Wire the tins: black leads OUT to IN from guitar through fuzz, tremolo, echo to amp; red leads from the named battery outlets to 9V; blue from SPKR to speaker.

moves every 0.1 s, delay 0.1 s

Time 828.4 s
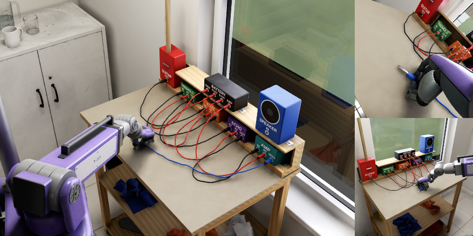C538 R462806602497600502551500586000t517534604i519561604m506536587r492532578l481532571e445749552

Rm500498496l502499496
Rt501504499i501497499m500498496r500499496
Rm500498496r500499496l502500496
Ri501497499m500498496r500499496l502499496
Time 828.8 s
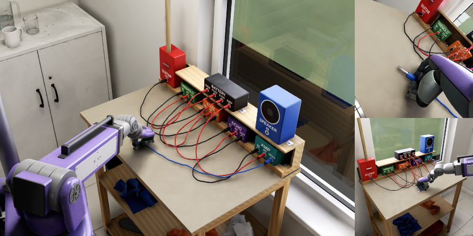C538 R462806602497600502551500586000t517535603i519560603m506535583r492531575l482531567e445749552

Rt500503499i500496499m500499496r500499496
Rm500499496r500499496l501499496
Rm500499496r500499496
hold
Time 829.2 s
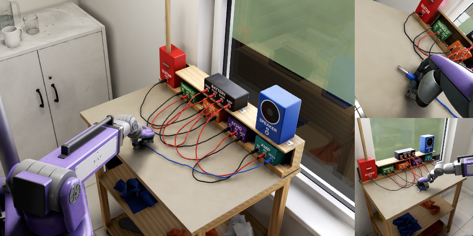C538 R462806602497600502551500586000t518535603i519560603m507533578r492530571l484530562e445749552

Rm500500497r500500496l500501499
hold
R500499499t501508496i502491496l500501501
R500498499t502517490i504483489
R500495500t503523484i505478483m500500499r500500498l501500500
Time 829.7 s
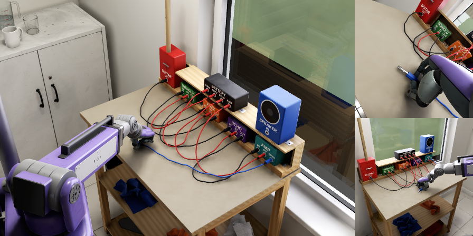C538 R462806602497600502551500586000t518536603i519559604m507533574r492529567l483531560e445749552

R501491500m500500498r500500497l501500499
R503486499500501500500t504525483i505479483m500500497r500500496l501500498
R507479498500503500500
R509470500500507500500t505525482m500500498
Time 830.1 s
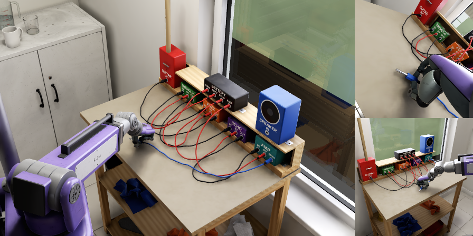C538 R463802602497600502552500585000t516536604i519557603m507533572r492529565l483531558e445746552

R508461502500513500500
R506457502500517500500t506525480m500500499
R506457500500519500500
R509462495500520500500
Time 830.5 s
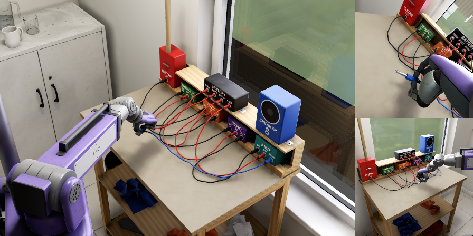C538 R466786603497600502567500574000t515536605i519557603m507533570r492529564l483531557e444735554

R515470490500520500500
R522478485500519500500
R529485481499519500500t506525478i504480484
R534490477499520500500
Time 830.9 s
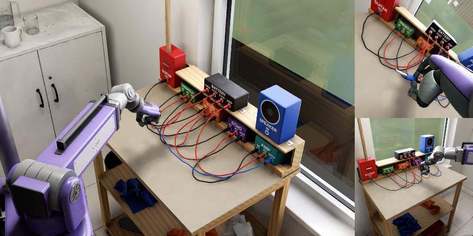C538 R473775599497600503585501553000t516536605i519557603m507533570r492529564l483531557e444724555

R537493476499520500500
R539495476500520499500
R539495477500520499500
R540495478499520500500
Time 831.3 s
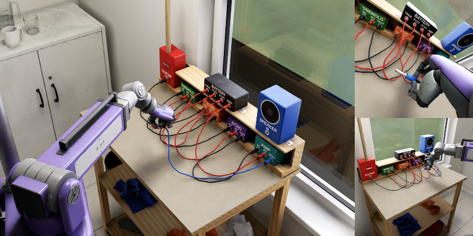C538 R488772589498600504596501527000t516537605i520557603m507533570r492529564l483531557e452722554

R541495479499520500500
R541495479499520500500
R540495480500519500500
R540495480500519500500
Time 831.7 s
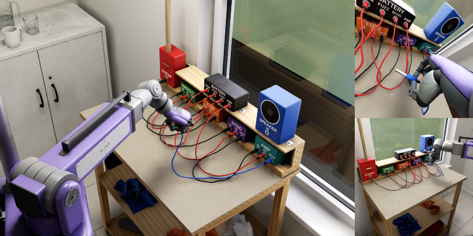C538 R505770581498600504600502498000t516537605i520557603m507533570r492529564l483531557e463720554

R540495480499520500500
R541495480499520500500t506525478i504480485
R540495480499520499500
R540495479500520499500
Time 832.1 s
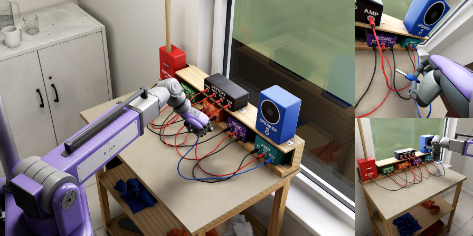C538 R521769573499600504596502471000t517537605i520557603m507533570r492529564l483531557e478718555

R540494480500520500500
R540494480500520500500
R540494481499519500500
R540495480499519500500
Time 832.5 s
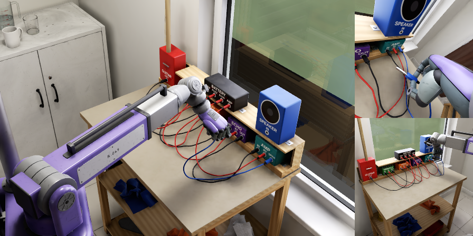C538 R538767566500600504584503445000t518537605i519558603m507533570r492529564l483531557e494716556

R540495481500520500500
R537496483500518499500
R534498488500516499500
R528502494500512500500
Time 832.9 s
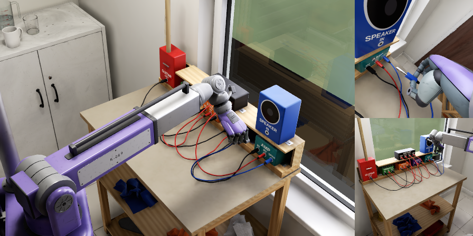C538 R554765559501600504567502425000t518537605i519558603m507533570r492529564l483531557e512715557

R522506502500508500500
R513506505500504500500
R505502503t505525476i505480485
R500499500500500499500
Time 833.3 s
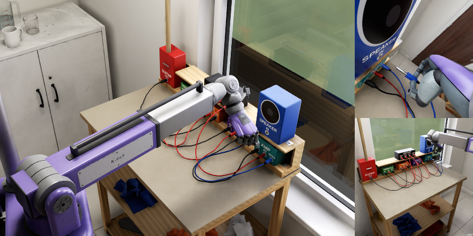C538 R562767560501600504558503419000t518537605i519558603m507533570r492529564l483531557e523717561

hold
Rt502525478
hold
hold
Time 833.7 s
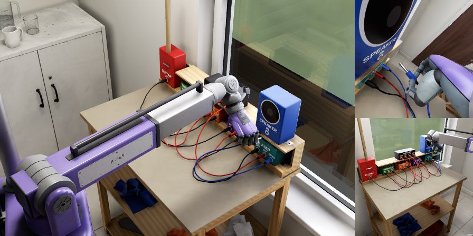C538 R562767560501600504558502419000t522537604i519558604m507533570r492529564l483531557e523717561

hold
R501499500501498499500
R502500501502495498500
R504501501504491496500
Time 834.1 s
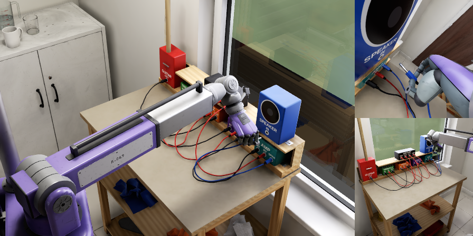C538 R562767560502600504560502420000t522537604i519558604m507533570r492529564l483531557e523717561

R505502502505489495500t500524479i506478483
R505502503506488494500
R505502503506489495500
R504502501505491496500
